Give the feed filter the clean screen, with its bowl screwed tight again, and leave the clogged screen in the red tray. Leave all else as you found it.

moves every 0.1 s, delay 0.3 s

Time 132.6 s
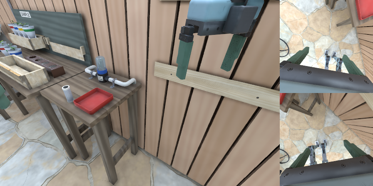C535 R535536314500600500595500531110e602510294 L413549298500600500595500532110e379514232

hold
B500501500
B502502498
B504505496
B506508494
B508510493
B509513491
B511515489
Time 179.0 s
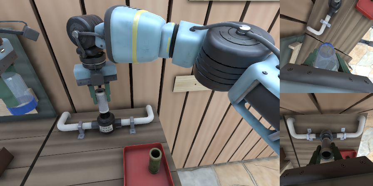C535 R468574337500600499595500531032e538524306 L420554317500600500538500408057e395506244

hold
R500501500
hold
hold
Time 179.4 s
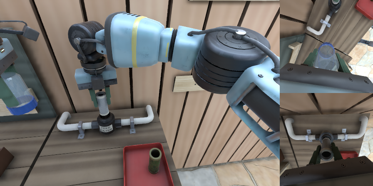C535 R468577337500600500595500531032e538526307 L420554317500600500538500408057e395506244

hold
R500506499
R500511499
R500513500
R500511500
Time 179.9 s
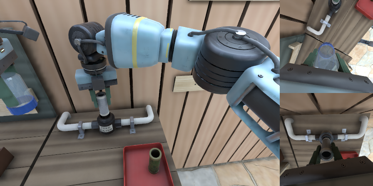C535 R468577337500600500595500531032e538526307 L420554317500600500538500408057e395506244

R500509500
R500509500
R500507500
hold
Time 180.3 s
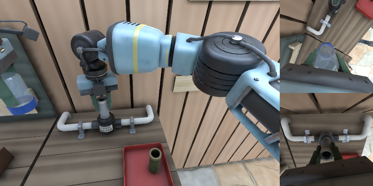C535 R468582337500600500595500531032e539528308 L420554317500600500538500408057e395506244

hold
R500503500500500500528
hold
hold
hold
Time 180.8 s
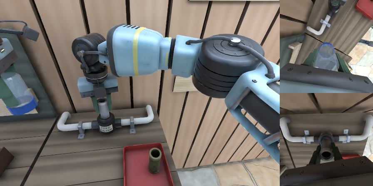C535 R468584337500600500595500531032e539529308 L420554317500600500538500408057e395506244

hold
hold
R500493500
R500481500
R499470500
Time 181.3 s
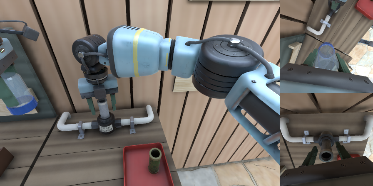C535 R468584337500600500595500531060e539529308 L420554317500600500538500408057e395506244

R500463500
R504461498 L506500503
R511462496 L516500508
R525471492e526480500 L529500513
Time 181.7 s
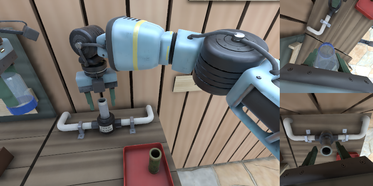C535 R468577337500600500595500531060e538526307 L420554317500600500538500408057e395506244

R540484487e546484505 L539500517
R550494484e558490506 L545499519
R553497482 L546499520
R553499482 L545501520
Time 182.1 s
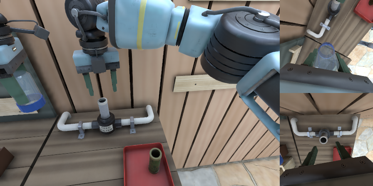C535 R473561335500600500595500531060e543518305 L427554320500600500538500408057e400506248

R552498482 L545500520
R552498482 L545501520
R553498482e552501489 L544502520
R552499483e551503486 L535509516
